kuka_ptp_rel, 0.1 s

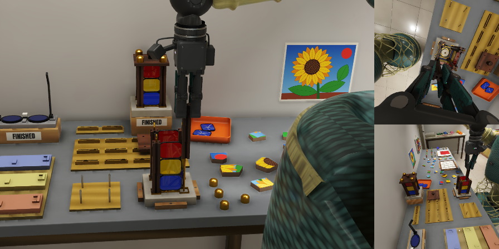R joints 124 11 83 107 122 81 4, 520 194 1025, 0 0 -100, 100 -5 0, 16. Torso joints 481. Base. Camera -481 383 1426, 90 -17 -40, -17 -98 3

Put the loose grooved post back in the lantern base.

PTP_REL {A1 -0.09, A2 0.01, A3 -0.12, A4 0.19, A5 -0.16, A6 -0.20, A7 0.11}
GRIP(8.0)
